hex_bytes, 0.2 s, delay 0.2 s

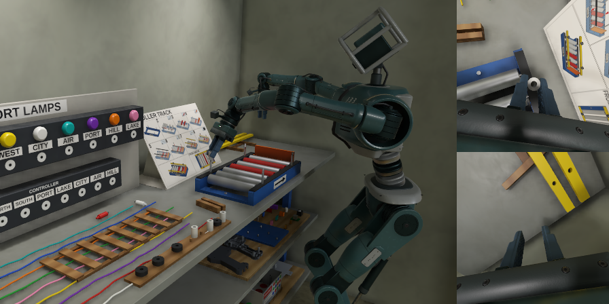R 202 394 2192, 0 100 0, -56 0 83, 30. L -49 417 1472, -45 86 -26, -49 0 87, 18. Base. Camera 1365, 1 27 96, 100 -4 0

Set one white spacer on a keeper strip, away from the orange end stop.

800800800800800800B937CA80983B800800800EEC800800800
